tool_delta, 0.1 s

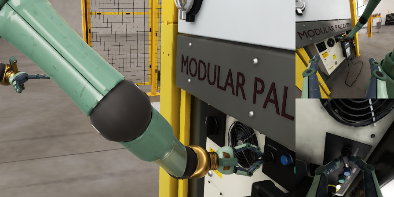R 235 299 637, 98 4 17, -2 -94 34, 4, tips 0 -6 95, 0 10 96. L -323 198 919, 80 7 -60, -59 25 -77, 83, tips 0 50 96, 0 -49 97. Camera 962, 0 25 97, 100 0 0

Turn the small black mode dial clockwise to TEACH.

R497500495500499500504t500497500i500503500 L500500500
